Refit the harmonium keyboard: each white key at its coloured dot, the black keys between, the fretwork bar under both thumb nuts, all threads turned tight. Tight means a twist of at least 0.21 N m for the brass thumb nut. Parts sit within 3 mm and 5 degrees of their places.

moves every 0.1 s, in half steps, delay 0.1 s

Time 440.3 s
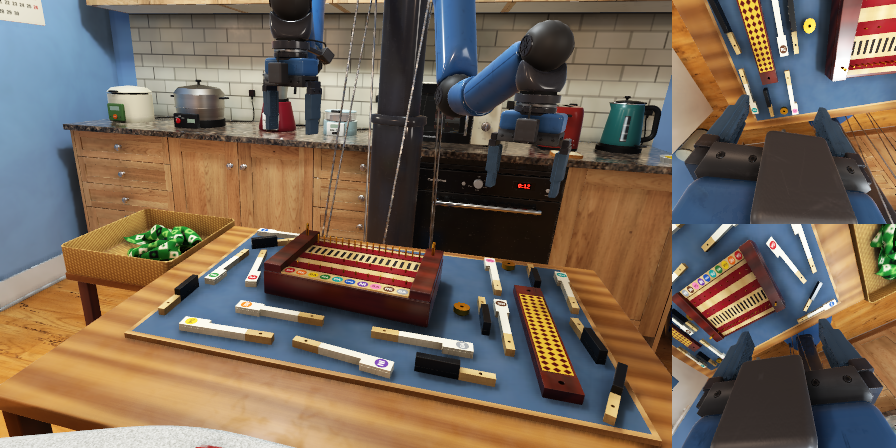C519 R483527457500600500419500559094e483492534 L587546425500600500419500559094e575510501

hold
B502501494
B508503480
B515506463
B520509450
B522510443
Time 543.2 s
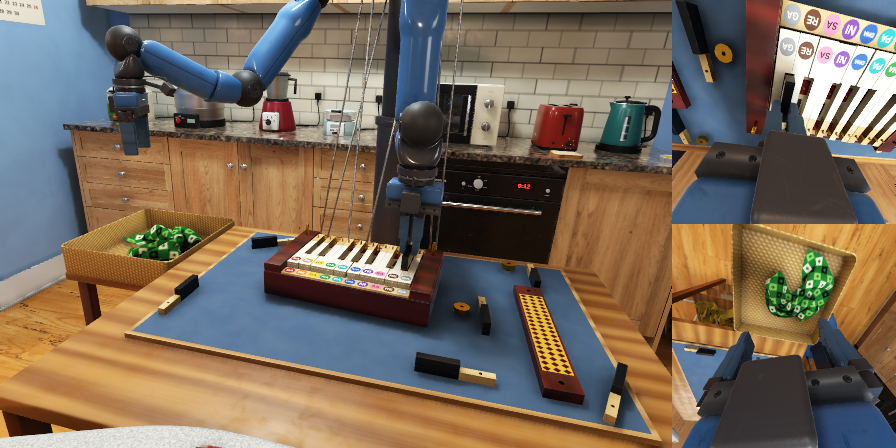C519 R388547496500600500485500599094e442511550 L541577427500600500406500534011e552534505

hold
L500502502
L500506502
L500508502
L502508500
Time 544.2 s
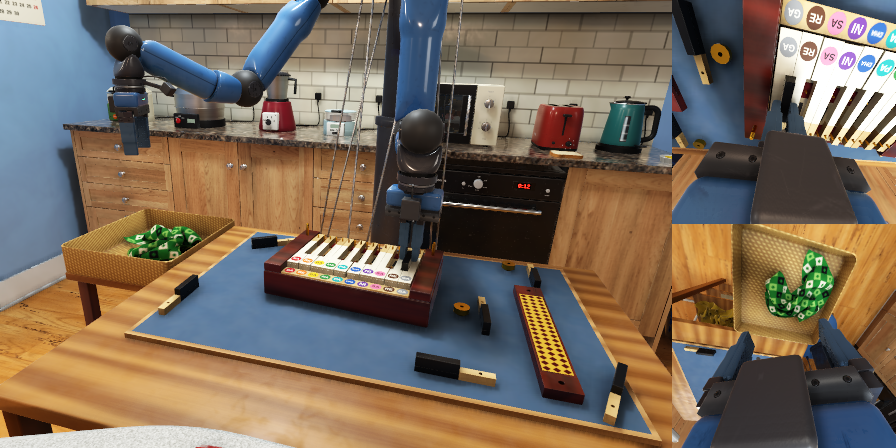C519 R388547496500600500485500599094e442511550 L541581427500600500406500534011e552534506

hold
hold
hold
hold
L500500500500500500510
L500500500500500500505
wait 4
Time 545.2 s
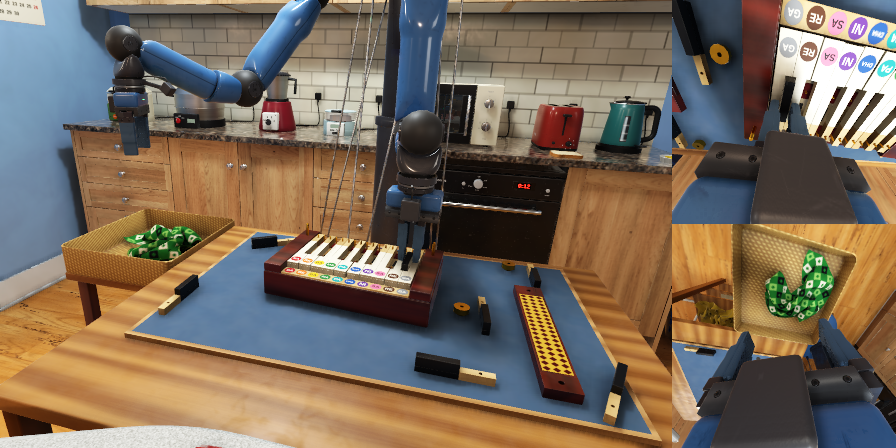C519 R388547496500600500485500599094e442511550 L541581427500600500406500534016e552534506

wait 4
L500488500
L502478498
L510480490
L524486478500498500503
L551494459500496500500
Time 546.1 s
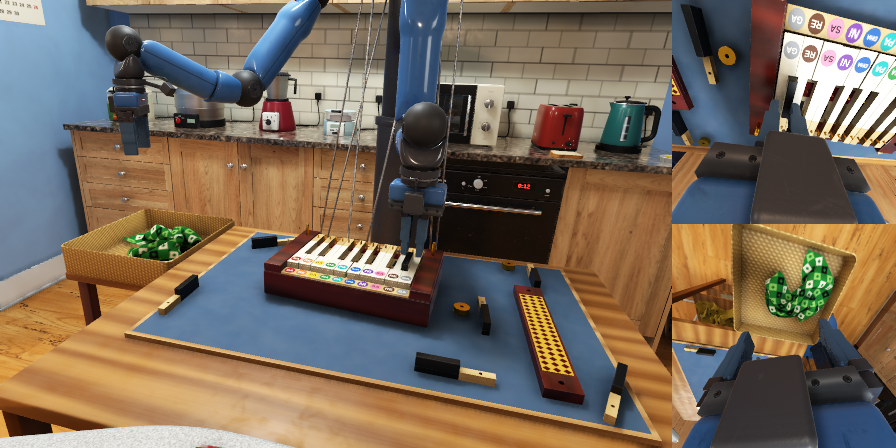C519 R388547496500600500485500599094e442511550 L542577426500600500406500534016e552534504

L573498437500492500500
L585504423500492500500
L589510421500492500500
L577530431500492498500
L561548447500494498500
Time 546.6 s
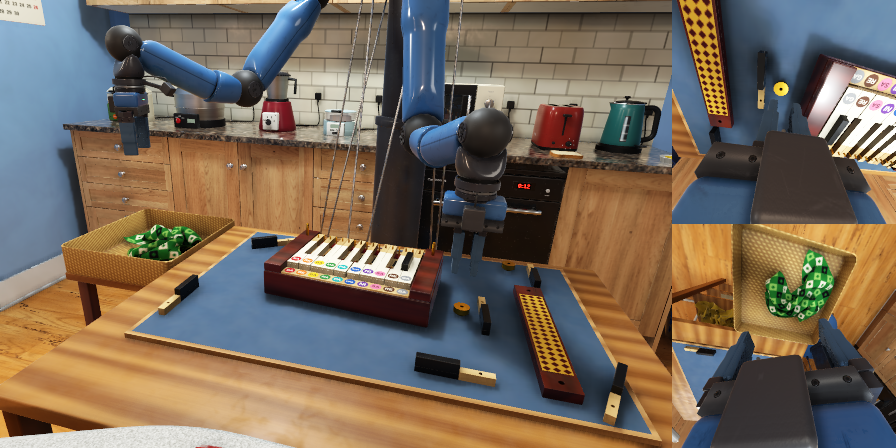C519 R388547496500600500485500599094e442511550 L563579407499600500404499527019e554531487

L536550471
L514540488498498500500
L502522498
hold
hold
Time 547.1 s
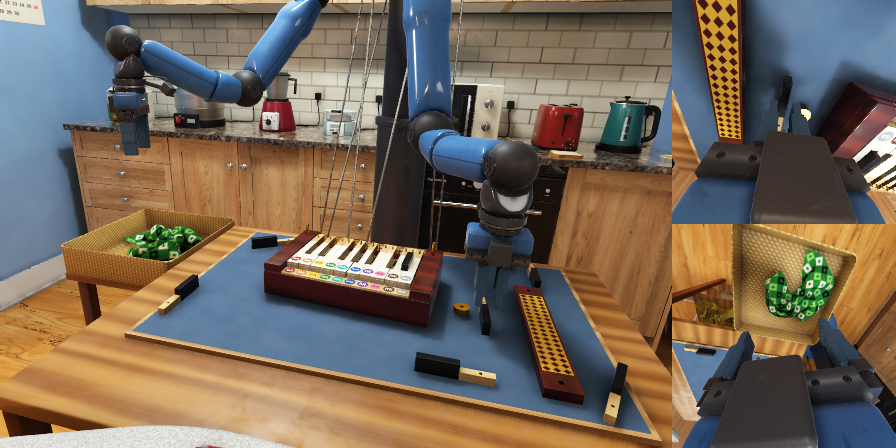C519 R388547496500600500485500599094e442511550 L570589401499600500403499524019e557529479

L500500500
hold
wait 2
L500506500
L500512500500502500500
L500514500
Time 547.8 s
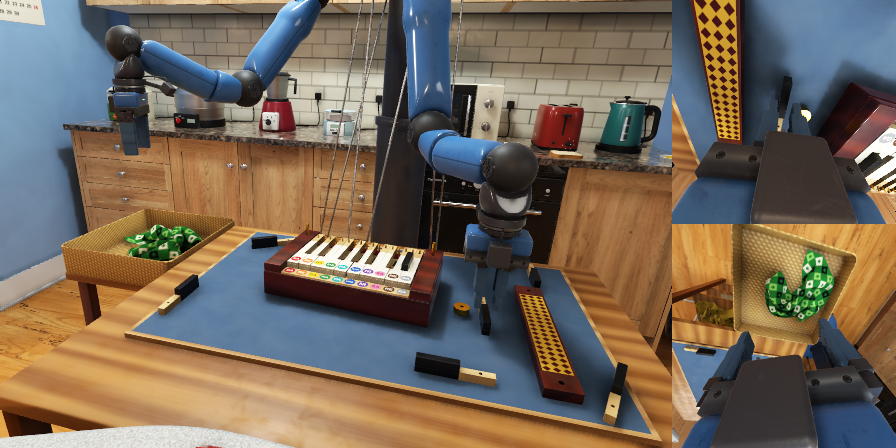C519 R388547496500600500485500599094e442511550 L570590401500600500403500525019e557529480

L500516500
L500514500
L500510500
L500506500
L500502500500500500487
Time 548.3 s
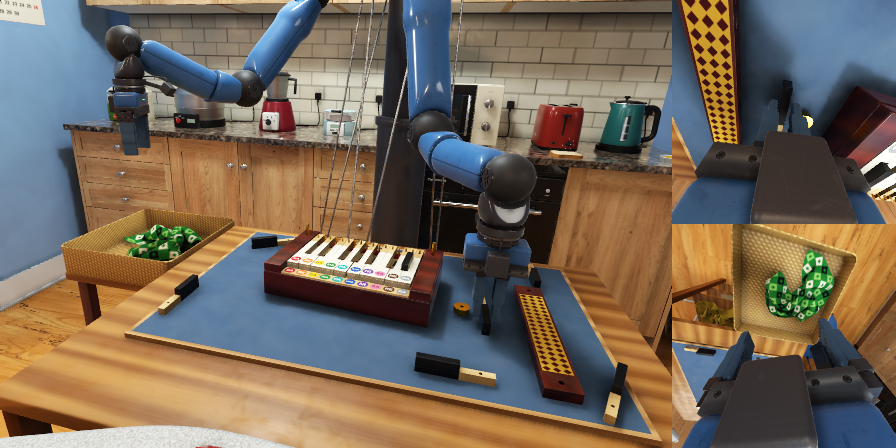C519 R388547496500600500485500599094e442511550 L570594401500600500403500525019e557529479

hold
hold
hold
hold
hold
L500496500
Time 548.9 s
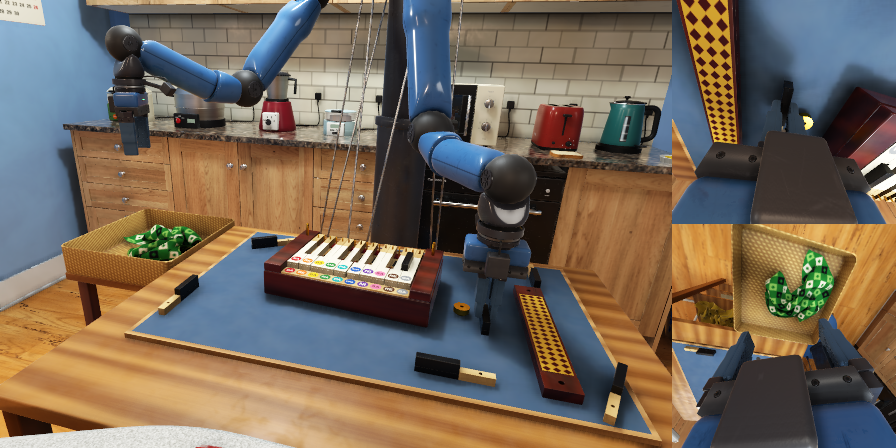C519 R388547496500600500485500599094e442511550 L570594401500600500403500525011e557529479

L500470500
L498438502
L486410512
L466396525500502500500
L435416547500506500500
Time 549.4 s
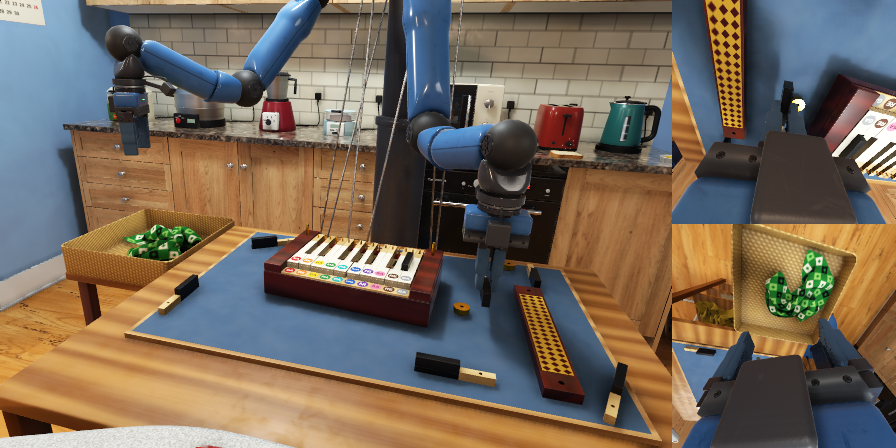C519 R388547496500600500485500599094e442511550 L567578402500600499403500525011e556529481

L409450567502508500500
L397478576502508500500
L395498578502508500500
L405514569502508502500
L423524555500506502500
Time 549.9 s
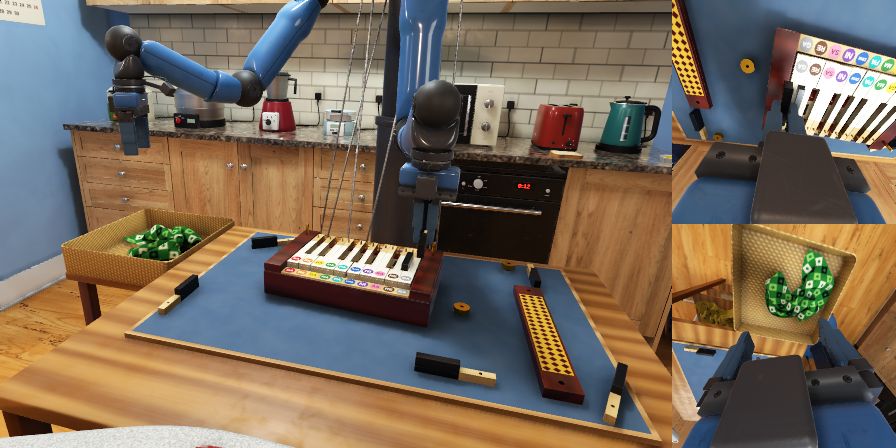C519 R388547497500600500485500599094e442511550 L542569421501600500405501532011e551533496

L453526535
L480524516
L494514504
hold
hold
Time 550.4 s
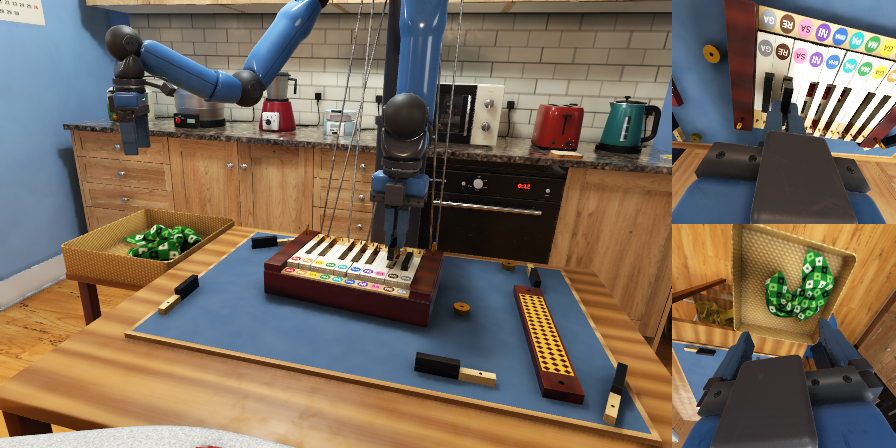C519 R388547496500600500485500599094e442511550 L534574428500600500406500534011e551534504

hold
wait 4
L500504500
L500506500
L500508500
L500508500
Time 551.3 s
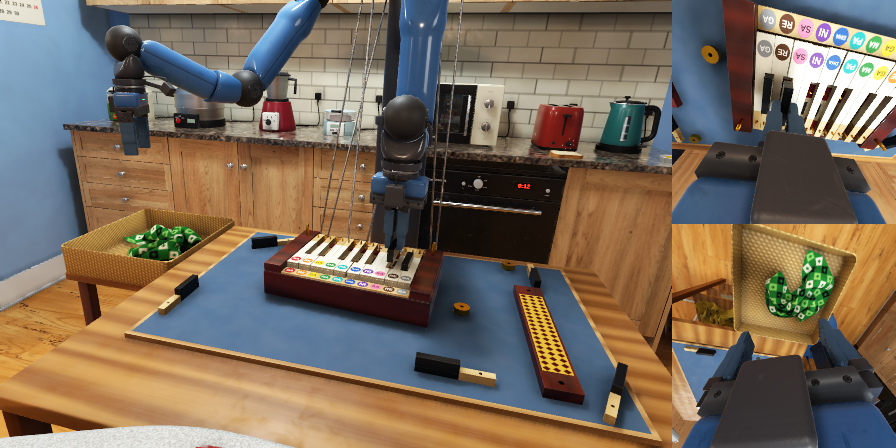C519 R388547496500600500485500599094e442511550 L534575428500600500406500534011e551534504

L500510500
L500510500
L500510500
L500508500
L500508500
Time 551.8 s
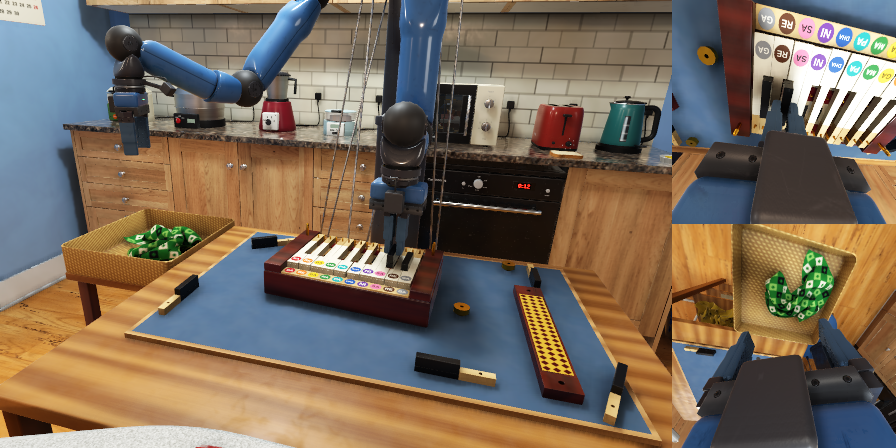C519 R388547496500600500485500599094e442511550 L534578428500600500406500534011e551534504

L500510500
L502510500
L502506502
L500502502
L500500500500500500510
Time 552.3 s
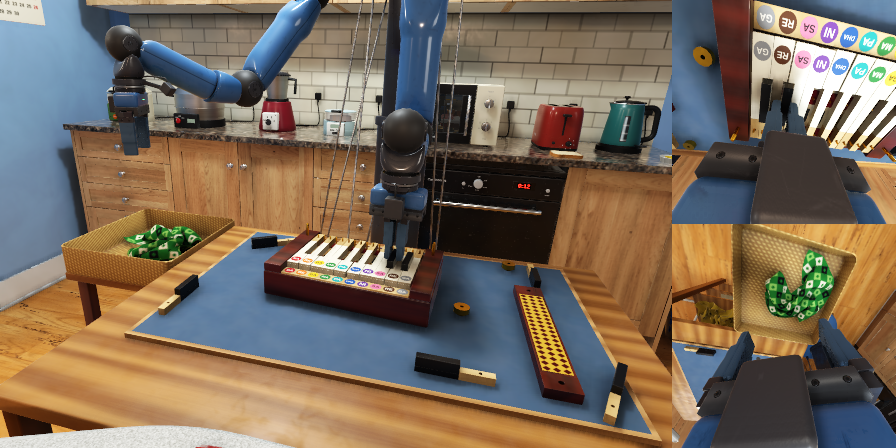C519 R388547496500600500485500599094e442511550 L534581428500600500406500534011e551534505

L500500500500500500504
hold
L500498500
hold
hold
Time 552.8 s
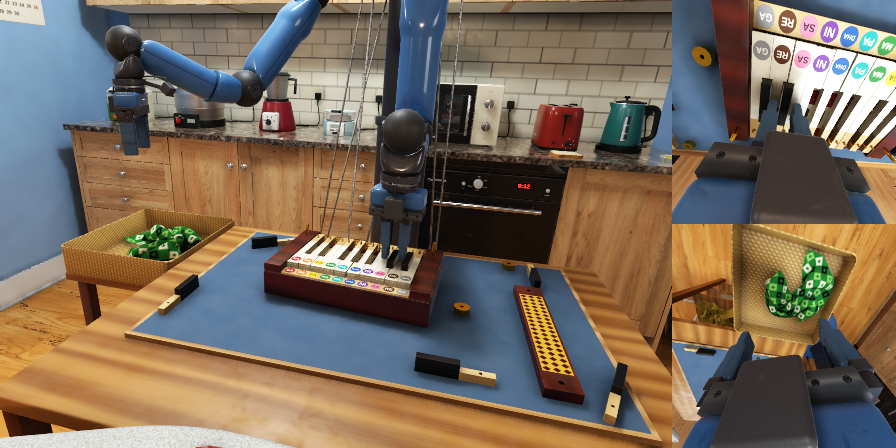C519 R388547496500600500485500599094e442511550 L534581428500600500406500534018e551534505

L500500500
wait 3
L500478500
L506458502
L528462506
L554476511502500500504
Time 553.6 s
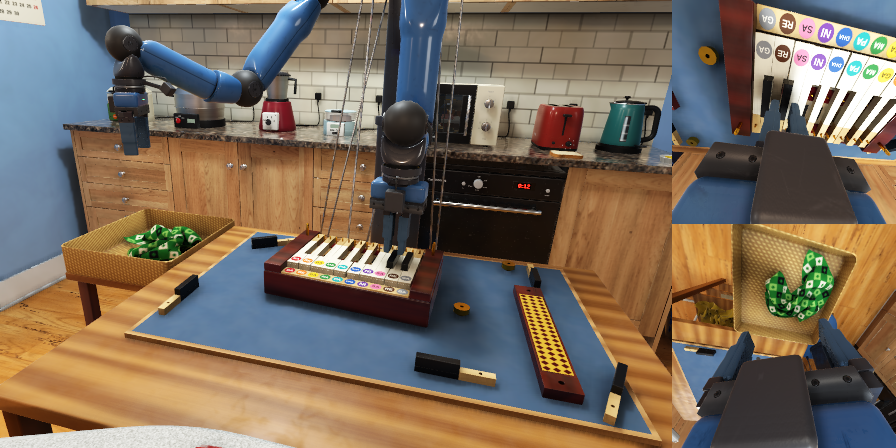C519 R388547496500600500485500599094e442511550 L534576428500600500406500534015e551534504

L588488517502498500500
L614496522
L626500526500498498500
L630500526500496498500
L632500526
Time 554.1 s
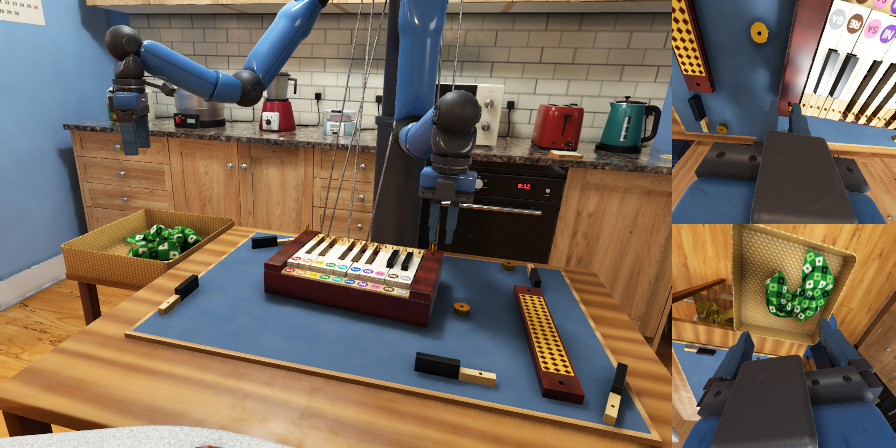C519 R388547496500600500485500599094e442511550 L559573432500600500405499533019e552534509

L632502526500498498500
L632506526500498498500
L628516524500498498500
L612542522500498498500
L592564517
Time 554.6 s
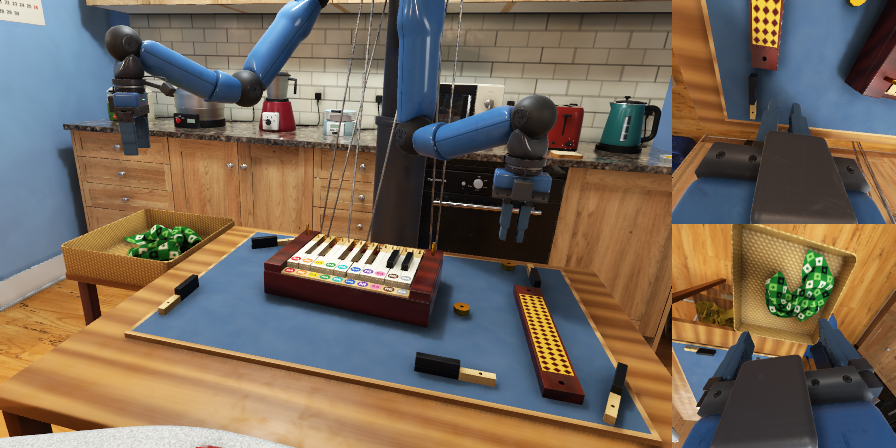C519 R388547496500600500485500599094e442511550 L595575439499600500405499530019e554534505

L556566511
L524554504
L506530500500498498500
L500508500
hold
